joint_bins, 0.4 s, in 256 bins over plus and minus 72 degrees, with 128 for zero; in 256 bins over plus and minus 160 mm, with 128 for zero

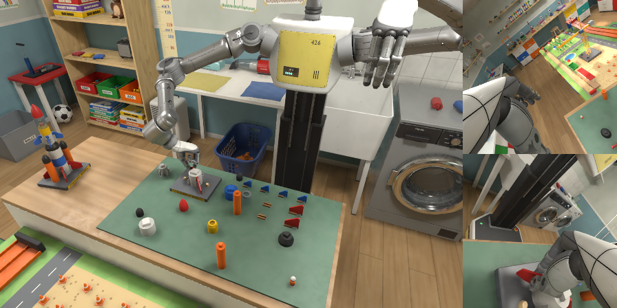R joints 40 63 -50 93 113 -82 -110, 532 -331 67, 10 16 -98, -70 71 5, 0, tips 17 42 134, 18 57 136, 7 49 67, -11 47 60. L joints 94 69 -51 110 83 -96 61, 632 237 595, 0 0 -100, -100 0 0, 104, tips 9 10 133, 25 -112 135, 7 -113 135, -11 -113 131. Torso joints 856. Base. Camera 1328 197 830, -74 -32 -59, -39 92 -1

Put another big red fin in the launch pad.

128 127 128 127 128 128 128 1 127 121 131 126 135 131 128 128 128 128 128 128 128 128 128 128 128 128 128 255 128 128 128 128 128 128 128 128 128 128 128 128 128 128 128 128
